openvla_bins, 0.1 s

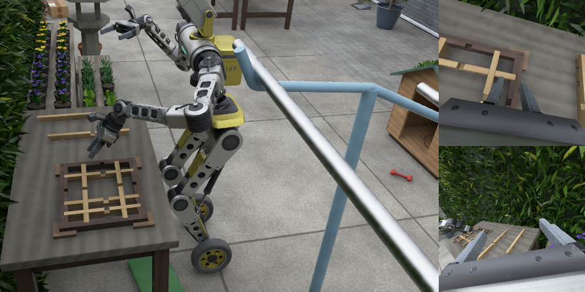R -482 -502 2098, -61 45 -66, -80 -33 51, 110. L -464 21 1692, -63 72 28, -26 -54 80, 34. Base. Camera 1047, 8 -84 -54

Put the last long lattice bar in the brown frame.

128 128 128 128 128 128 255 121 116 145 128 128 128 79 128 128 128
